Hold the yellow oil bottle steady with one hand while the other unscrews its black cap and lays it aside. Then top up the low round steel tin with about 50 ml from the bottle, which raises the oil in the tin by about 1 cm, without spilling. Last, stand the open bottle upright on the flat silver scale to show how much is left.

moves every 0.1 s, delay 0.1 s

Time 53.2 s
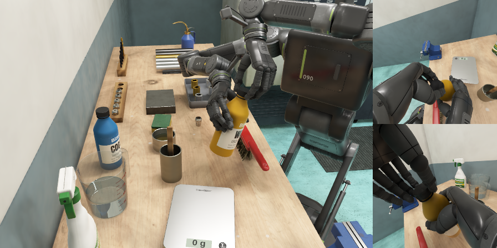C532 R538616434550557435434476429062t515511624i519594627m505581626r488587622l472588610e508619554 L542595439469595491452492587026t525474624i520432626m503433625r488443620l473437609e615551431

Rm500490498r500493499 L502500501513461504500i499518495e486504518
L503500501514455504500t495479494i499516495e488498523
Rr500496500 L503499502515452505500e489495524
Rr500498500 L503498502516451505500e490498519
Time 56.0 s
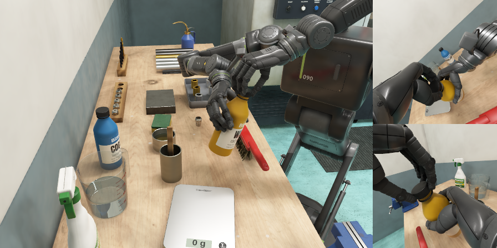C532 R538616434550557435434477429062t514511624i521595627m505582626r487587622l472588610e507619553 L542594439470595492595530507029t516476624i521433626m504431626r488441621l473437609e648518450

L505488501t500482496i499511497m501509497
L506484502t500484496i499509497m501508497e508496508
L506482503t500485497i499508498
L506484503
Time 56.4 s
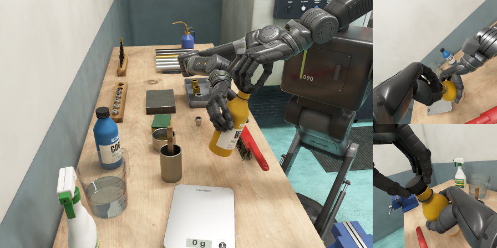C532 R538616434550557435434477429062t514511624i521594627m505582626r487587622l472588610e507619554 L543590439470595491595530507029t515477624i521434625m504432625r488441621l473437609e650517452

L505489502
L504494500
hold
hold
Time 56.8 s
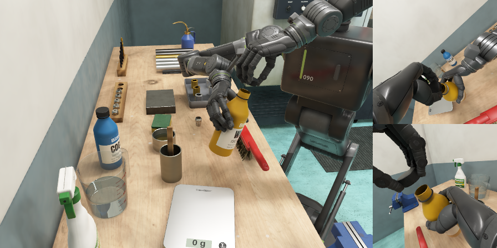C532 R538616434550557435434476429062t514511624i521594627m505582626r487587622l472588610e507619554 L545586440470595491595530506029t515477625i521434625m504432625r488441621l473437609e653516454

hold
R496497504500502498500 L503504495501502499500
R489496509501503496500e499491515 L505511488501505497500
R478495516501505492500e500486526 L508521476501510495500
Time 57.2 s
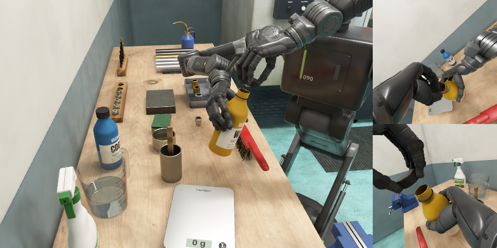C532 R537615435550556434432478430062t514511624i521594627m505582626r487587622l472588610e508619554 L545588439471595492595529505029t515477625i521434625m504432625r488441621l473437609e653516453

R469493522502507489500e501480535 L510529467501513494500
R460493528503509487500 L512536461501514494500
R454492531503510486500 L514540459501514494500
R452492532503511490500 L515541461500514494500t500483496i499508498
